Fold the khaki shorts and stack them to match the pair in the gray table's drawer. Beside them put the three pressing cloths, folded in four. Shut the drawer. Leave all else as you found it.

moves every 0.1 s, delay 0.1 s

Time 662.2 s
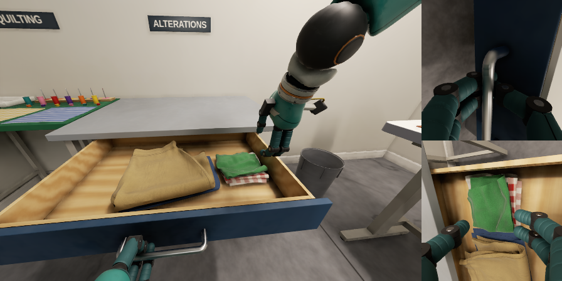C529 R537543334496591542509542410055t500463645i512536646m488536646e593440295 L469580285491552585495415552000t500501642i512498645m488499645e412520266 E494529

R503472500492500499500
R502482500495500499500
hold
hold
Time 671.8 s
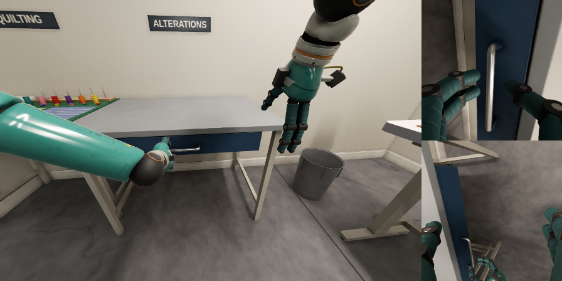C529 R541534332496593537509537408126t500426646i512573647m488573647e599434290 L461574361491541591496409540036t500527646i512474647m488474647e416501281 E494529

R504497497501500500500 L496488483t500525500i500475500m500475500
R504498497501500500500 L496489483498500500500t500527500i500473500m500473500
R505500497501500500500 L496490482t500528499i500472499m500472499
R505498498502500500500 L496488483498500499500t500525499i500478500m500478500
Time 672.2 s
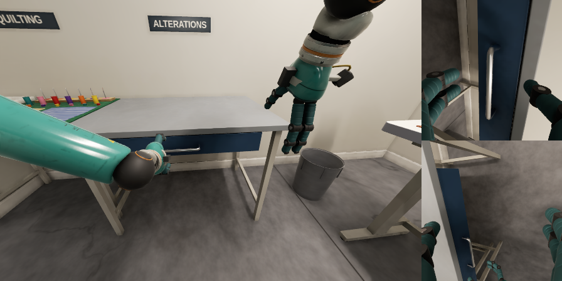C529 R543534331496592539510539408126t500425645i512574646m488574646e601434288 L459569353491543590496410543098t500558646i512443647m488443647e410497280 E494529

R504498498 L496489484498500499500t500517499
R504498497501500500500 L496490484498500500500t500508499i500491499m500491499
R504498497501500500500 L496491485t500503500
R504498498 L495491487499500500500t500501500
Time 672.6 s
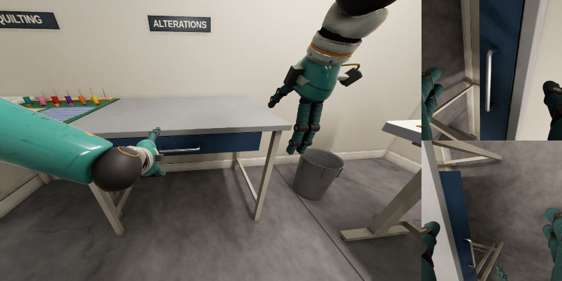C529 R545533329496591540509541409126t500425645i512574646m488574646e604434287 L457565346491546589496411545126t500575645i512428647m488428647e404493279 E494529

R504498498501500500500 L495491488498500500500
R504498498502500500500 L495491489i500499500m500499500
R504499497 L495492489499500500500
R504499497501500500500 L494492489499499500500
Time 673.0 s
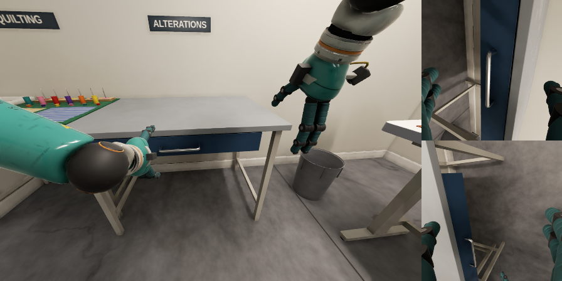C529 R547532329496591542509542410126t500425645i512574646m488574646e606434285 L455561341491548588496412547126t500576645i512426646m488426646e400490277 E494529

R504498497501500500500 L495492489498499500500e493490499
R504498498501500500500e509503495 L495492489
R504498498501500500500e510506495 L495492489499500499500
R504499497501500501500e511506494 L495492489498500499500
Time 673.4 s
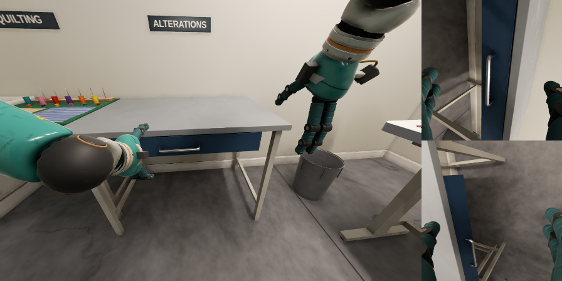C529 R549531328496590544509544411126t500425645i512574646m488574646e609436283 L453557336491549586495413549126t500576645i512426646m488426646e396486276 E494529

R504498497502500500500 L495491489
R505498498 L494491489499500500500
R504499498501500500500 L494493489498500500500
R504499497 L495492489
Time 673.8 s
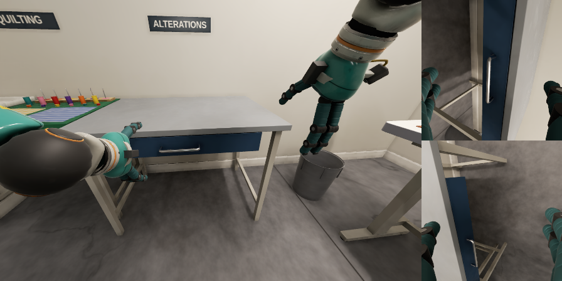C529 R550531327495589546509546412126t500425645i512574646m488574646e612437281 L450554331491552585495414551126t500576645i512426646m488426646e393483274 E494529

R504499497501500500500 L495492489499500500500
R504498497502500500500 L495492489499500500500
R504498497 L495491489498500500500
R504499498501500500500 L495492489
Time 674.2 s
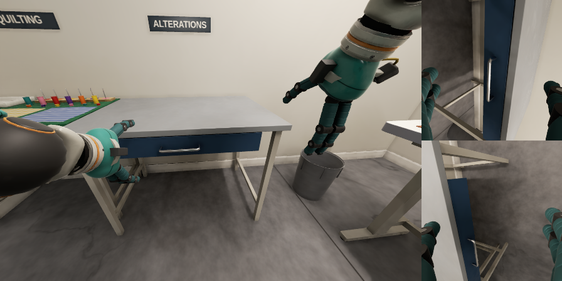C529 R552530325495588547509547412126t500425645i512574646m488574646e614437279 L448550326492554584495416553126t500576645i512426646m488426646e389480272 E494529

R503499499 L497495494
L499499498
hold
hold
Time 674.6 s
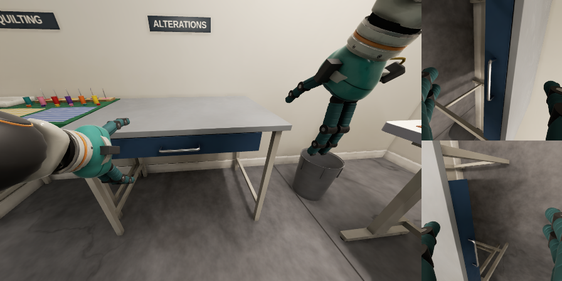C529 R553530325495588548509548413126t500425645i512574646m488574646e615437278 L447549324491554584495416554126t500576645i512426646m488426646e388479271 E494529

hold
hold
hold
hold
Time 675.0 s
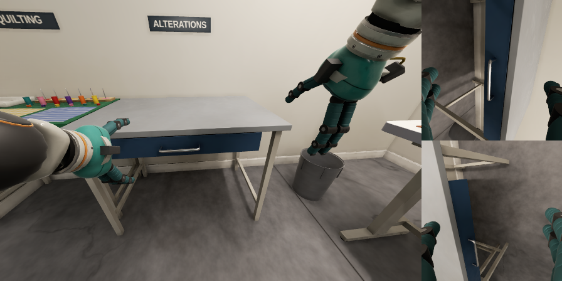C529 R553530325495588548509548413126t500425645i512574646m488574646e615437278 L448549325492554584495416554126t500576645i512426646m488426646e388479271 E494529

hold
hold
hold
hold
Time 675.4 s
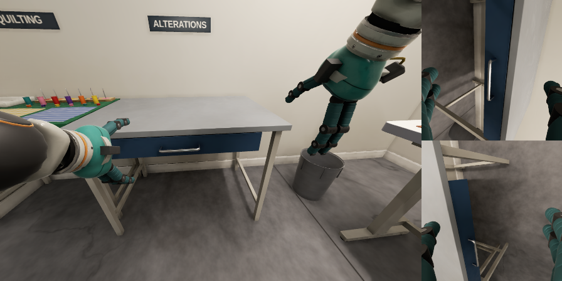C529 R553530325495588548509548413126t500425645i512574646m488574646e615437278 L448549325491554584495416554126t500576645i512426646m488426646e388479271 E494529

done
